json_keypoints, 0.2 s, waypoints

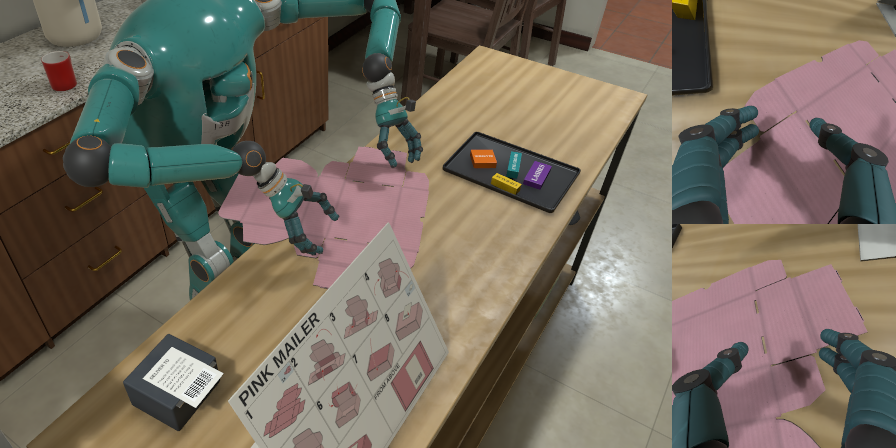R 579 -188 56, 60 27 -75, 18 -96 -20, 80, tips 0 -49 146, 12 48 147, -12 48 147. L 581 147 54, 59 -33 -74, -25 -94 22, 57, tips 0 38 146, 12 -36 146, -12 -36 146. Base. Camera 1178 -984 995, -43 60 -68, 81 58 0
{"right": {"points": [506.4, -220.4, 146.1, 569.3, -139.6, 66.0, 587.8, -235.9, 45.9], "thumb": [0.0, -49.2, 146.0], "index": [11.5, 47.9, 146.8], "middle": [-11.5, 47.9, 146.8]}, "left": {"points": [509.9, 186.9, 142.0, 571.0, 111.2, 62.0, 590.3, 183.7, 45.1], "thumb": [0.0, 37.7, 145.6], "index": [11.5, -36.3, 146.4], "middle": [-11.5, -36.3, 146.4]}, "base": [0.0, 0.0, 0.000]}

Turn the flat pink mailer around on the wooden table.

{"right": {"points": [506.6, -222.0, 131.6, 569.6, -141.0, 51.7, 588.1, -237.7, 31.5], "index": [11.5, 48.5, 146.8], "middle": [-11.5, 48.5, 146.8]}, "left": {"points": [509.9, 186.2, 127.1, 571.1, 110.3, 47.1, 590.5, 183.1, 30.2], "thumb": [0.0, 38.0, 145.7], "index": [11.5, -36.7, 146.5], "middle": [-11.5, -36.7, 146.5]}, "base": [0.0, -0.1, 0.000]}
